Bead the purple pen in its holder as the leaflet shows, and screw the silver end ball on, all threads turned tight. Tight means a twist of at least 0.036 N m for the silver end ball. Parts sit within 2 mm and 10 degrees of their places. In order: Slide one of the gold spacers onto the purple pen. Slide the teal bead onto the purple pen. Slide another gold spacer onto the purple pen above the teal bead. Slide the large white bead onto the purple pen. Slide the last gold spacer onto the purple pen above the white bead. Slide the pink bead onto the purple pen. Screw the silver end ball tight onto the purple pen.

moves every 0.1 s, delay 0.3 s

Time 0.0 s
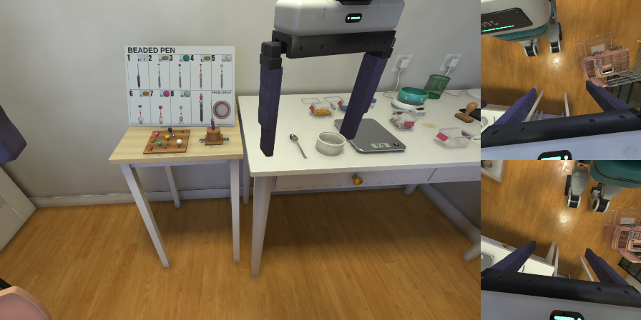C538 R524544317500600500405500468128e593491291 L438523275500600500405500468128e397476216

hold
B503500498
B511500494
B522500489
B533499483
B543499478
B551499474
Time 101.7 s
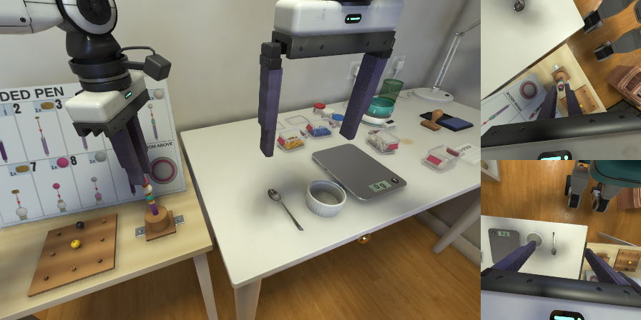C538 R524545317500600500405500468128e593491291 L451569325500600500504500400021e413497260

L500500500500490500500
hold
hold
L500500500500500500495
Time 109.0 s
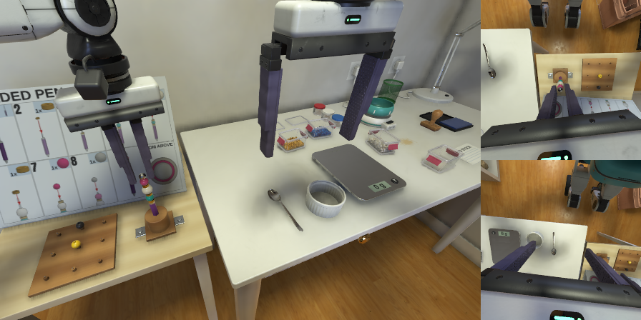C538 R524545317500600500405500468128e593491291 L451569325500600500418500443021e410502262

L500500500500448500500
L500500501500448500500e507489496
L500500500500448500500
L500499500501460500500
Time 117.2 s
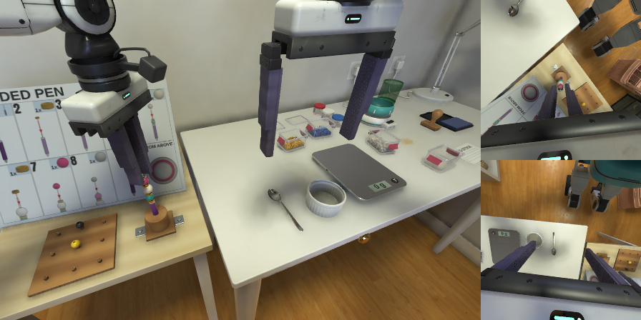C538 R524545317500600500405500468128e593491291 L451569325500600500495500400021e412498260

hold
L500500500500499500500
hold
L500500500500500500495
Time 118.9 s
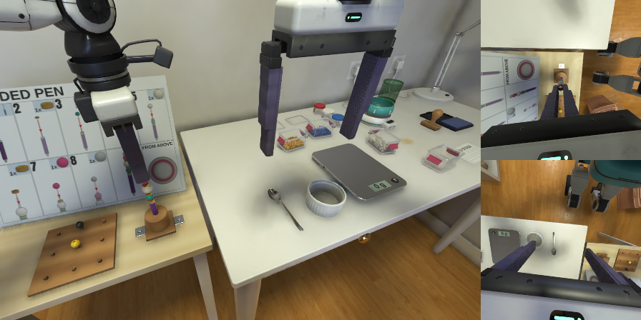C538 R524544317500600500405500468128e593491291 L451569325500600500545500411012e414495259

L500500500500552500500
L500500500500552500500
L500500500500552500500e497508503
L500500500500552500500
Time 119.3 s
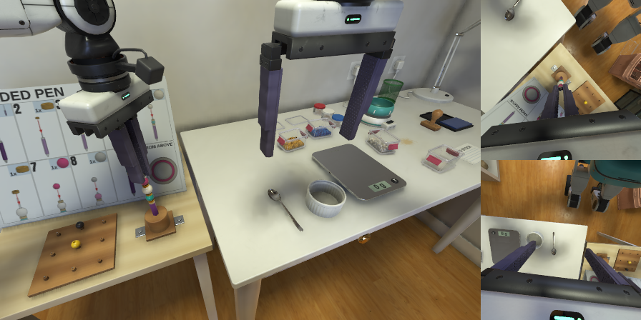C538 R524545317500600500405500468128e593491291 L451569325500600500468500405012e411499261

L500500500500552501500
L500501500500552501500e498507503
L500501500500552500500
L500501499500552500500e498506502
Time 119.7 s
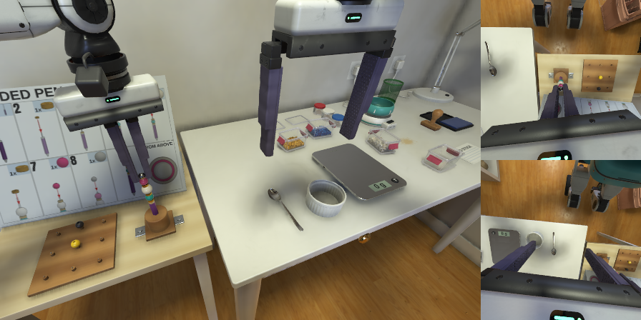C538 R524544317500600500405500468128e593491291 L451569325501600500410501457012e409503262

L500500500500552500500
L500500500500552501500
L500500500500552500500e498506502
L500500500500552500500
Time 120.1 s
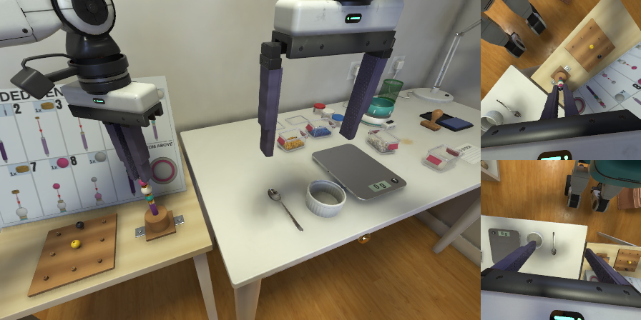C538 R524545317500600500405500468128e593491291 L451569325501600500407501536012e408507263

L500500500500552500500
L500500500500552500500e499505501
L500500500500552500500
L500500500501552500500
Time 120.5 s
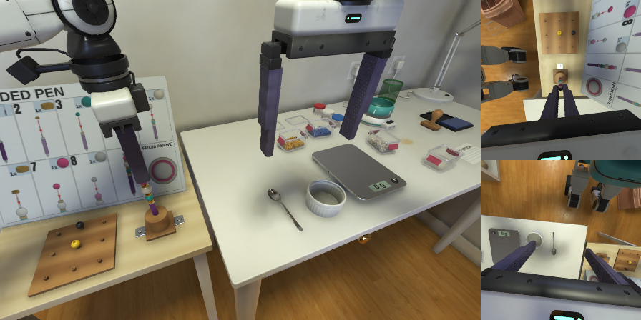C538 R524545317500600500405500468128e593491291 L451569325500600500461500592012e407510264

L500500500500552500500e499504501
L500500500500552500500
L500500500500552500500
L499500500500552500500e499504501
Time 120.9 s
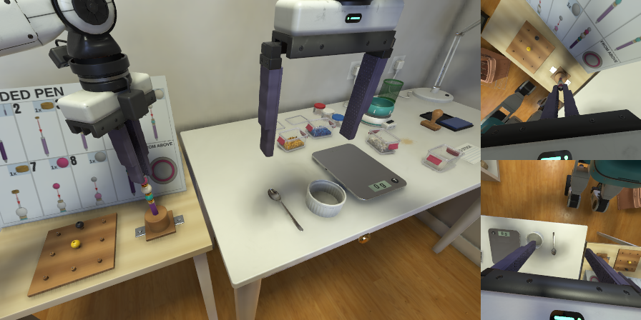C538 R524545317500600500405500468128e593491291 L451569325500600500539500592012e407513265

L500500500500552500500
L500500500500552500500
L500500500500548500500e500504501
L500500500500529500500
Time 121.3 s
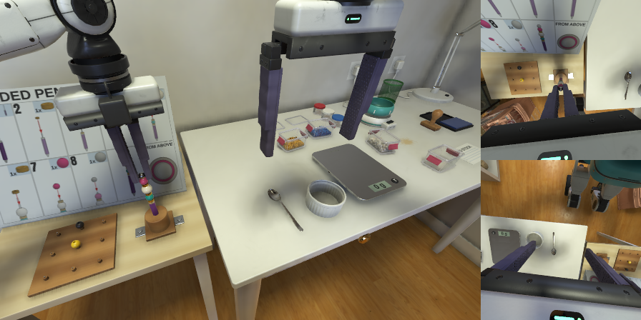C538 R524545317500600500405500468128e593491291 L451569325500600500594500535012e406515266

L500500500500510500500
hold
hold
L500500500500500500510
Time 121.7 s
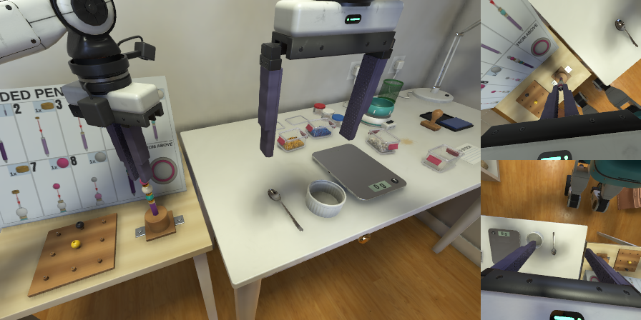C538 R524545317500600500405500468128e593491291 L451569325500600500596500471012e406517266

L500500500500500500509
hold
hold
L500500500500496500500
L500500500500477500500
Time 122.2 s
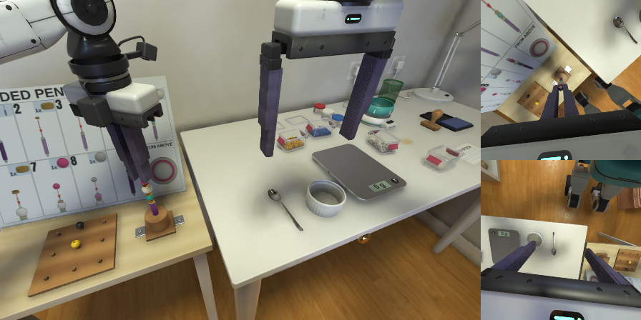C538 R524545317500600500405500468128e593491291 L451569325500600500595500470017e406517266

L500500500500458500500e500495498
L500500500500450500500
L500500500500448500500
L500500500500448500500e500494498
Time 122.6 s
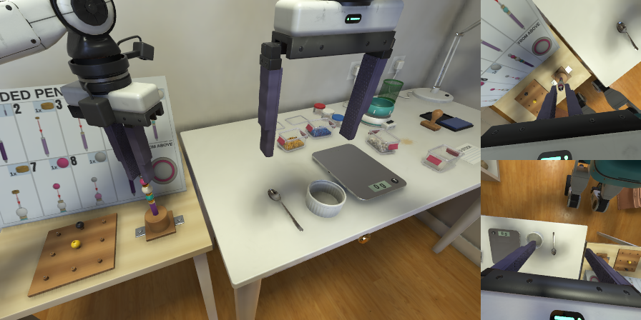C538 R524545317500600500405500468128e593491291 L451569325500600500599500485021e406517266

L500500500500448500500
L500500500500448500500
L500500500500448500500e501493498
L500500500500448500500
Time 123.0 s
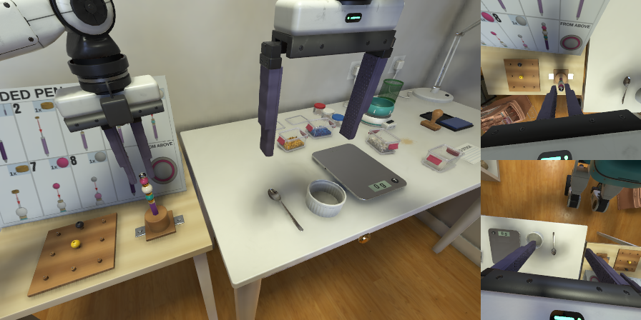C538 R524544317500600500405500468128e593491290 L451569325501600500580500559021e406514265

L500500500500448500500
L500500500499448500500e503493499
L500500500499448500500
L500500500500448500500
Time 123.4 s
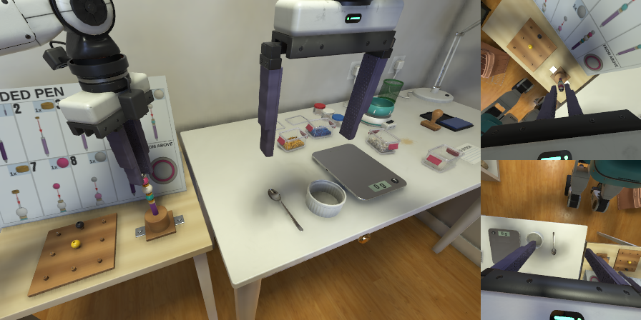C538 R524545317500600500405500468128e593491291 L451569325500600501513499599021e407512265

L500500500500448500500e502492497
L500500500500448500500
L501500500500448500500
L500500500500448500500e503492498
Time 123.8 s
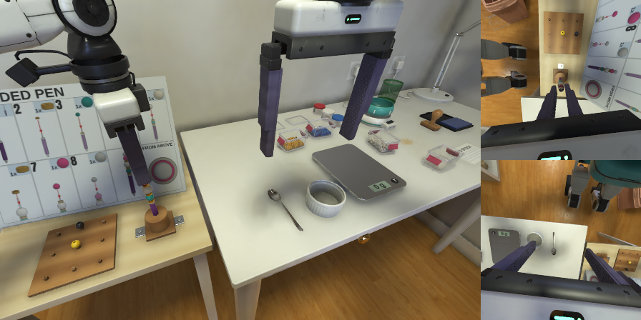C538 R524545317500600500405500468128e593491291 L451569325500600500437500578021e407510264

L500500500500448500500
L500499500500448500500e503491497
L500500500500448499500
L500500500500448499500e504491497
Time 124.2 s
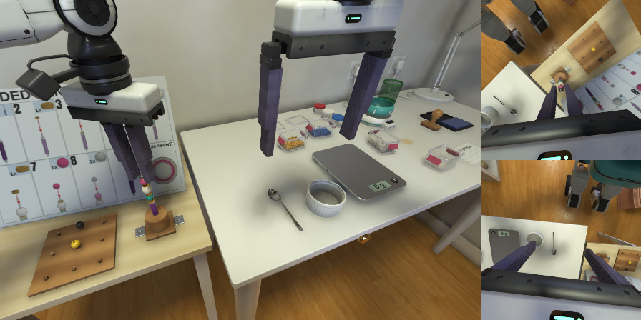C538 R524545317500600500405500468128e593491291 L451569325500600500400500509021e409506263

L500500500500448500500
L500499501500448500500
L500500500500448500500e505491497
L500500500500449500500
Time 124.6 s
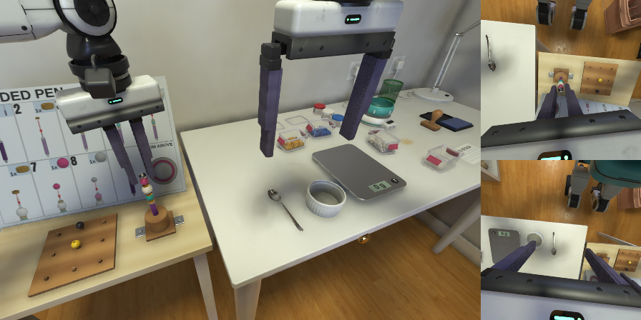C538 R524545317500600500405500468128e593491291 L451569325500600500418500442021e410502262

L500500500500449500500e506490497
L500500500500448500500
L500500500500451500500
L500500500500470500500
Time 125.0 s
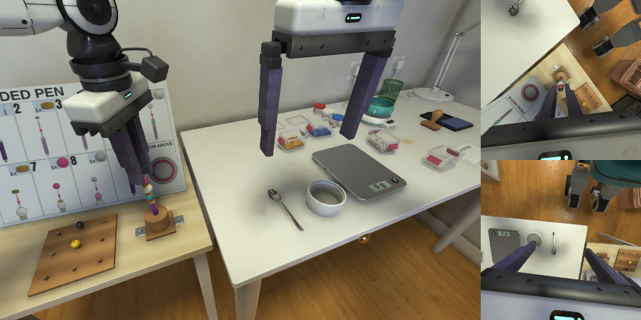C538 R524544317500600500405500468128e593491291 L451569325500600500495500400021e412498261

hold
hold
hold
L500500500500500500495
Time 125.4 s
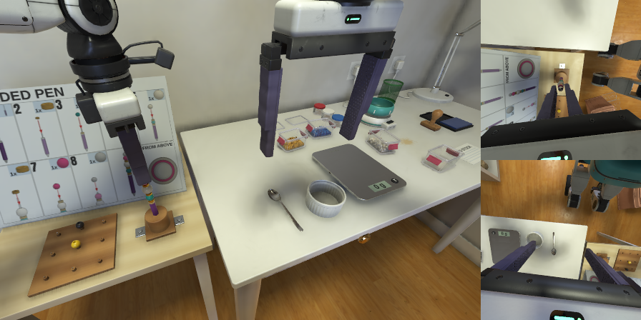C538 R524545317500600500405500468128e593491291 L451569325500600500557500418021e415495260

hold
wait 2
L500500500500500500495
L500500500500500500495
L500500500500500500496
